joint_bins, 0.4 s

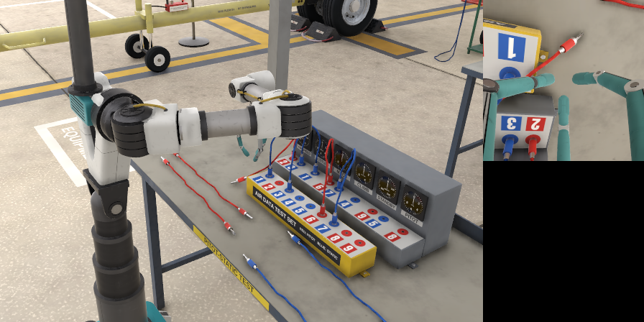R joints 96 31 -101 114 88 -69 11, 541 11 126, 6 19 -98, 31 93 20, 27, tips 0 -20 200, 18 10 199, -17 10 199. Torso joints 377. Base. Camera -408 -1311 1020, 49 72 -49, 83 -56 1

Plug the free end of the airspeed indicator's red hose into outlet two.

117 125 133 107 153 129 141 40 128 128 128 128 128 128 128 128 128 129 128 128 128
